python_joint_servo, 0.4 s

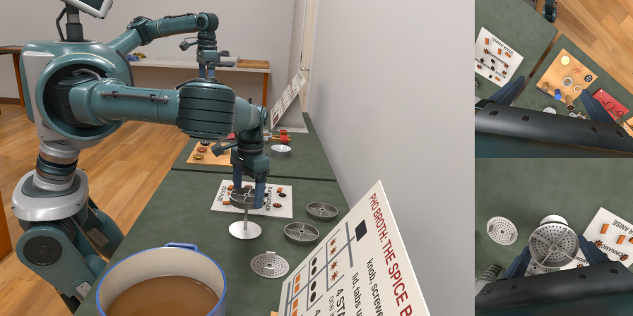R joints 101 54 -113 113 -90 75 -135, 414 -236 107, 0 0 -100, -22 98 0, 89. L joints 122 52 -103 105 112 -98 52, 424 240 310, 0 0 -100, 0 100 0, 110. Torso joints 390. Base. Camera 100 -1020 531, 32 88 -36, 95 -32 4
right.servo_j([1.754, 0.951, -1.964, 1.979, -1.567, 1.307, -2.352])
right.gripper.move(0.089)
left.servo_j([2.134, 0.909, -1.797, 1.826, 1.957, -1.702, 0.904])
left.gripper.move(0.110)
torso.move(0.390)
base.move(0.000, 0.000, 0.000)

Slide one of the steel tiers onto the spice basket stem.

right.servo_j([1.761, 0.935, -2.011, 1.972, -1.575, 1.266, -2.339])
right.gripper.move(0.080)
left.servo_j([2.138, 0.907, -1.795, 1.823, 1.961, -1.707, 0.903])
torso.move(0.388)
